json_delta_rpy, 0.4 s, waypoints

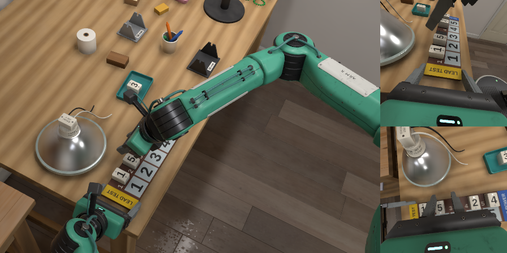R 711 -211 73, 50 -8 -86, -17 -99 -1, 38. L 683 -89 16, -14 -81 -57, -99 16 1, 90. Camera 517 323 985, 5 -57 -82, -95 -28 14

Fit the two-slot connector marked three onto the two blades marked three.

{"right": {"position": {"x": 27.0, "y": -142.9, "z": -0.5}}, "left": {"position": {"x": -0.2, "y": -0.6, "z": -0.9}, "rotation": {"roll": 0.2, "pitch": 0.1, "yaw": 0.0}, "grip": 0.73}}
